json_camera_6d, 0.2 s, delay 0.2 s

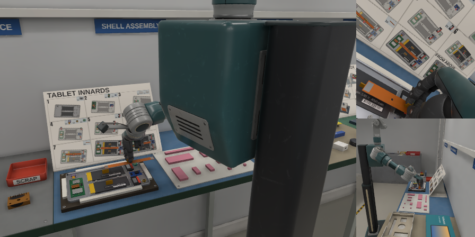R -171 140 975, -2 92 39, -32 -37 87, 0, tips 15 40 124, 24 52 125, 7 54 125, -10 42 56, -22 42 51. Base. Camera 530, 0 -94 -35
{"arm": {"position": [-0.171, 0.140, 0.975], "rotation": [-0.947, 0.107, -0.302, -0.320, -0.373, 0.871], "gripper": 0.000, "thumb": [0.015, 0.040, 0.124], "index": [0.024, 0.052, 0.125], "middle": [0.007, 0.054, 0.125], "ring": [-0.010, 0.042, 0.056], "little": [-0.022, 0.042, 0.051]}, "base": [0.000, 0.000, 0.000]}

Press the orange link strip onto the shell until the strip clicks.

{"arm": {"position": [-0.229, 0.162, 0.925], "rotation": [-0.950, 0.107, -0.294, -0.312, -0.394, 0.865], "gripper": 0.000, "thumb": [0.016, 0.051, 0.120], "index": [0.022, 0.046, 0.123], "middle": [0.006, 0.050, 0.123], "ring": [-0.010, 0.042, 0.056], "little": [-0.021, 0.042, 0.051]}, "base": [0.000, 0.000, 0.000]}
